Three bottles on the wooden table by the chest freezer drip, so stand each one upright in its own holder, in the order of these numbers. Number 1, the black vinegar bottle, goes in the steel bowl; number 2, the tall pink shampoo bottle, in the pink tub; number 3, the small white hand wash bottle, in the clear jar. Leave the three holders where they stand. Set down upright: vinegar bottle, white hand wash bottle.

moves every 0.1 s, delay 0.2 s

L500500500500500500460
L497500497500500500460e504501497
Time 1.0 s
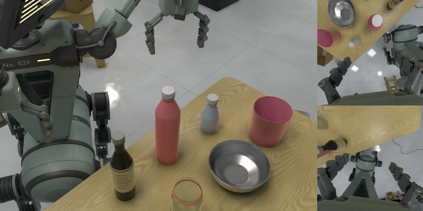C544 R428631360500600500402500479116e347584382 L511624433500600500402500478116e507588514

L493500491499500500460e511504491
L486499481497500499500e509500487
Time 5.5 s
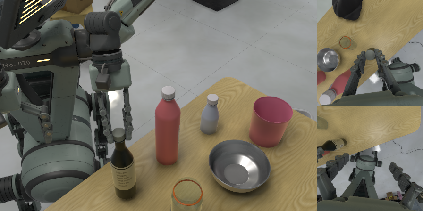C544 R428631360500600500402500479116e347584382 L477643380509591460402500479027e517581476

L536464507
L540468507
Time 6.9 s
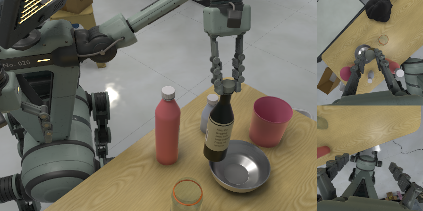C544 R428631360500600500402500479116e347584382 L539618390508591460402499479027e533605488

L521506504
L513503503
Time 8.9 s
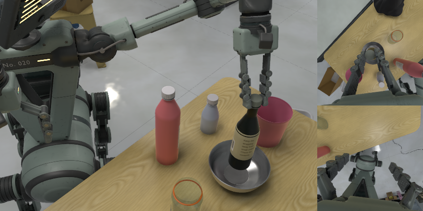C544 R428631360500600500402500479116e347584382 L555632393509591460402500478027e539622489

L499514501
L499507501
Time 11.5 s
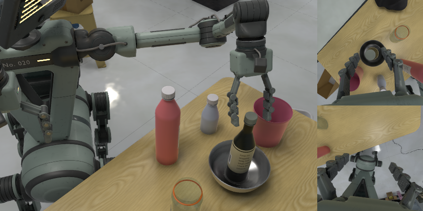C544 R428631360500600500402500479116e347584382 L555645393509591460402500478070e543643483

L496475506
L492468509
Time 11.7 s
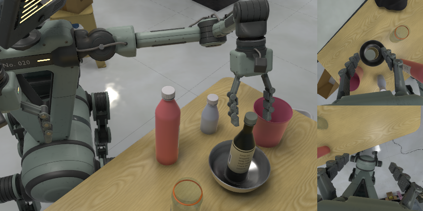C544 R428631360500600500402500479116e347584382 L555645393509591460402500478070e542641484

L482469512
L472477514
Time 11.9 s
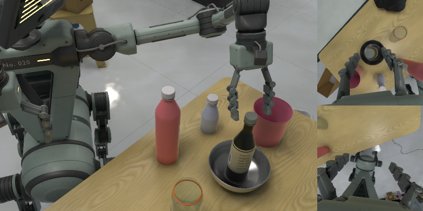C544 R428631360500600500402500479116e347584382 L554640394509591460402500478070e541633488

L463486515
L457492517
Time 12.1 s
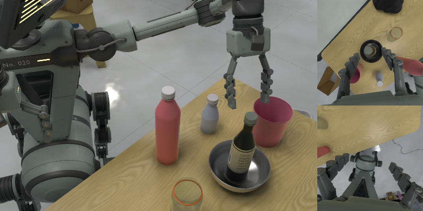C544 R428630360500600500402500479116e347584382 L551632397509591460402500478070e540627490

L454496518e496496511
L454498518e490484522
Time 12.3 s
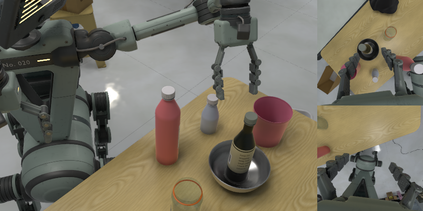C544 R428631360500600500402500479116e347584382 L543629400509591460402500478070e539627491

L454499518501500501500e483472529
L454501518e482474527
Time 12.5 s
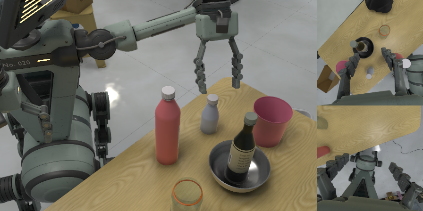C544 R428631360500600500402500479116e347584382 L533628404510591460402501478070e539627493

L457501517e487483518
L462501514e492490511
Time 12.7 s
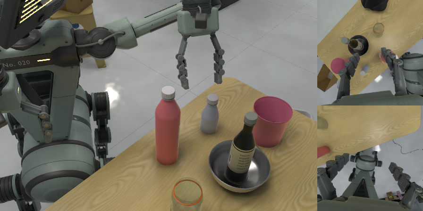C544 R428631360500600500402500479116e347584382 L523628408510591460402501478070e535621499

L472501510
L482500506
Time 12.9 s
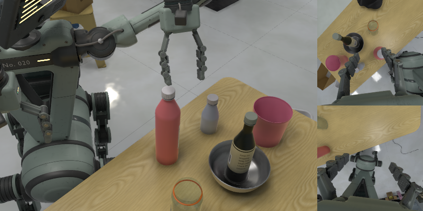C544 R428631360500600500402500479116e347584382 L513628412510591460403501478070e532617504

L492500503
hold
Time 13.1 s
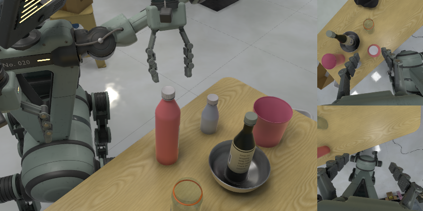C544 R428631360500600500402500479116e347584382 L506628414510591460403501478070e531615506

hold
hold
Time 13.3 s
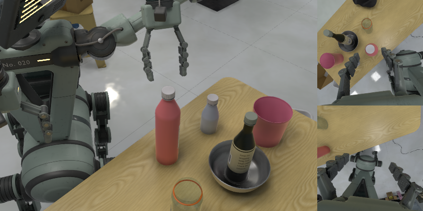C544 R428631360500600500402500479116e347584382 L504628415509591460402500478070e530614506

L501506497
L502513494
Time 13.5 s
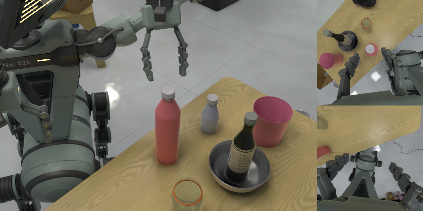C544 R428631360500600500402500479116e347584382 L504628415509591460402500478070e530614506

L503520491
L502524489500501501482
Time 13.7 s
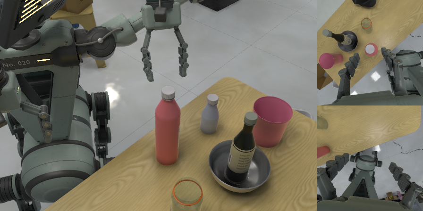C544 R428630360500600500402500479116e347584382 L504629414509591460402500478070e531615506

L501520491
L501512495
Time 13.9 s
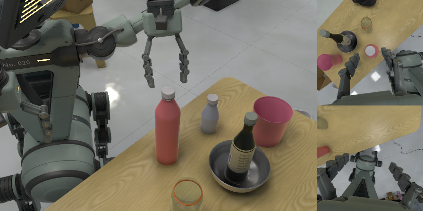C544 R428630360500600500402500479116e347584382 L505633413509591460402500478070e532618504

L501505498
hold
